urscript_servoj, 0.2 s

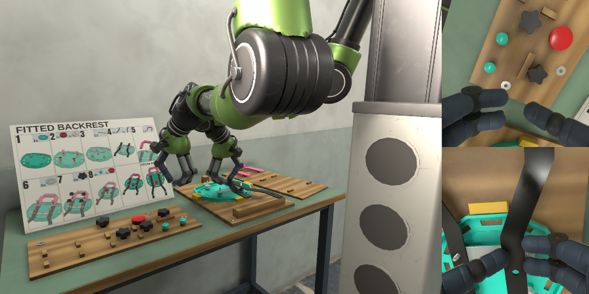R joints -43 12 69 -34 -110 -52, 415 0 70, 0 -6 -100, -3 100 -6, 12, tips 0 -15 130, 12 14 131, -12 14 131. L joints -13 -24 113 -28 -54 -137, 379 200 114, 6 2 -100, 93 35 6, 14, tips 0 16 130, 12 -15 130, -12 -15 130. Torso joints 813. Base. Camera -286 511 355, 81 -56 -19, -57 -82 0
servoj([-0.7430, 0.2140, 1.2096, -0.5872, -1.9185, -0.9161]) # right
rq_move(231) # right
set_thumb([0.000, -0.015, 0.130]) # right
set_index([0.012, 0.014, 0.131]) # right
set_middle([-0.012, 0.014, 0.131]) # right
servoj([-0.2333, -0.4162, 1.9690, -0.4946, -0.9450, -2.3834]) # left
rq_move(226) # left
set_thumb([0.000, 0.016, 0.130]) # left
set_index([0.012, -0.015, 0.130]) # left
set_middle([-0.012, -0.015, 0.130]) # left
set_torso([0.813])
set_base([0.000, 0.000, 0.0000])

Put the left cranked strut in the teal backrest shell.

servoj([-0.7580, 0.2354, 1.1586, -0.5627, -1.8958, -0.8743]) # right
rq_move(255) # right
set_thumb([0.000, -0.005, 0.124]) # right
set_index([0.012, 0.006, 0.127]) # right
set_middle([-0.012, 0.006, 0.127]) # right
set_thumb([0.000, 0.016, 0.129]) # left
set_base([0.000, 0.000, -0.0001])
